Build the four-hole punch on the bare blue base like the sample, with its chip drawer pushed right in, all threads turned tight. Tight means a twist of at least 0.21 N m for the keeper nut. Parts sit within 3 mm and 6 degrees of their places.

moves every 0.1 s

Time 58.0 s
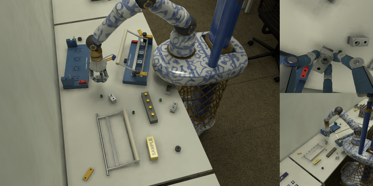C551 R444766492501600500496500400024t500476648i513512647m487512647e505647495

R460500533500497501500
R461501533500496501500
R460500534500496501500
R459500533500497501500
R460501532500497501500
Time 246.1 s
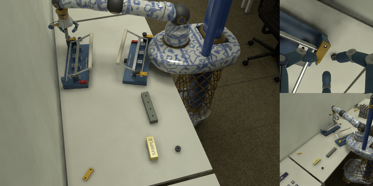C551 R391759576498599516491484598042t500471633i525514633m475515632e469687543

Rt500473514i528516515m472516515
Rt500455511i538522512m463521512
Ri533519504m467519504
Rt500476500i521512499m479512499
Rt500489498
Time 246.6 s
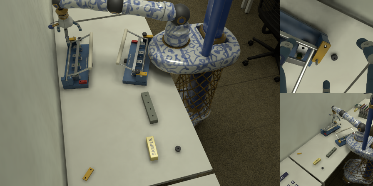C551 R390759576498599516491484598139t500423648i567539648m433539647e469687543

Rt500495499
hold
Rt500499500
R500492501500495500500t500511500i495497500m505497500
R501479503500487498500t500513500i490494500m510494500e502491502
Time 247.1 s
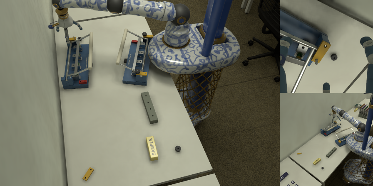C551 R390758576498599516488484598142t500420647i570540647m430540647e469686543

R502473505499478497500i491494500m510494500e502489504
R502478506499470496500t500507499i491495499m510494499
R503486507500464495500t500506500i491495500m510494500
R503491508500460494500t500505500i491495500m510494500
R503494508500458494500t500505500i490494500m511494500
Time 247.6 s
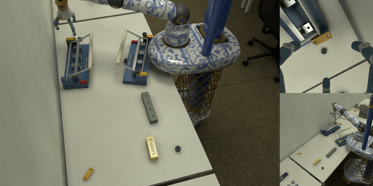C551 R392748580498599514433488574110t500435647i554531647m447530647e471680547

R503495509499458495500t500506500i490495500m511494500
R503497508499459495500t500507500i490495500m511494500
R503498509500458495500t500508500i490494500m511494500
R503500508500457496500t500509500i490494500m510494500
R504501508499457496500t500509500i490494500m510494500
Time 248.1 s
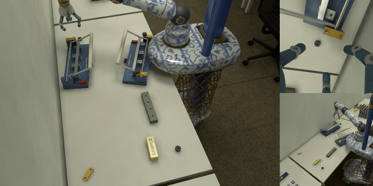C551 R393747584497599511400497502079t500446647i540523647m463522647e472677552

R504501508499458496500t500509500i489494500m510494500
R503501508500458497500t500510500i490494500m504497500
R503501508500457497500t500512500i495497500m504497500
R503501508500457497500t500512500i496498500m503498500e501500508
R503501508500458497500t500502499i496497499m504498499e501500507
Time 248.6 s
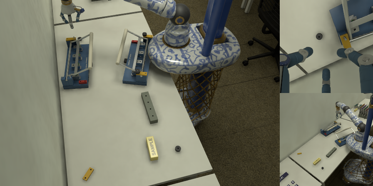C551 R395747589497600507431503428053t500463647i528517647m472516647e473675557

R503501508500458498500t500510497i484491494m516491495e502497509
R503501509500457498500t500505500i499500500m501500500e502498511
R503502509500457498500t500508499i494496498m506497498e502499511
R503503508500458498500t500500501i508504502m493504502e502499510
R503504508500458499500e502499510
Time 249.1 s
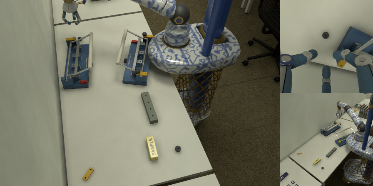C551 R397748593497600504497504400036t500471646i521512645m479512645e474674563

R503506508500459499500
R503507508500461499500
R502513507500466500500i501501501
R502522505500474500500
R501530503500482500500
